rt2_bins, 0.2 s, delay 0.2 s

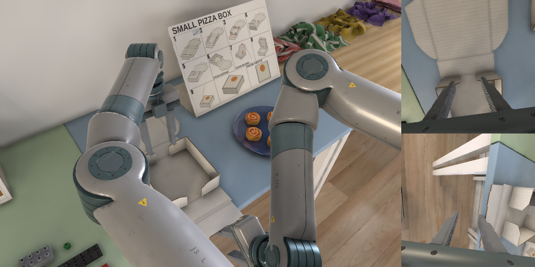R 429 99 727, 57 -4 -82, 82 -5 57, 50. L 735 92 804, -13 1 -99, -6 -100 0, 62. Base. Camera 219 349 1421, 56 -43 -71, -60 -80 1

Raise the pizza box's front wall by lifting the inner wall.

0 141 127 147 128 128 128 155 128 128 128 128 128 128 126 128 128 128
